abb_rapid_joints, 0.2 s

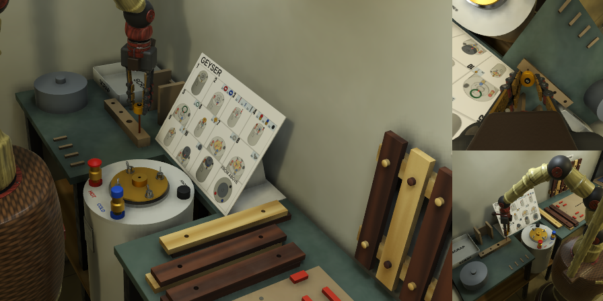R joints -34 19 32 89 0 40 164, 507 322 129, 0 -1 -100, -76 65 0, 32. Torso joints 265. Base. Camera 5 -1181 986, 40 75 -54, 90 -43 7
MoveAbsJ [-34.0,18.7,32.2,88.8,-0.1,40.5,164.3], vmax, fine, tool0;
g_MoveTo 31.9;
Set_torso [265.5];
Set_base [0.0,0.0,0.0];

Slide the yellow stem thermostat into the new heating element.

MoveAbsJ [-34.0,17.0,31.3,89.3,-0.4,42.4,164.5], vmax, fine, tool0;
g_MoveTo 28.2;
Set_base [0.1,0.0,0.0];
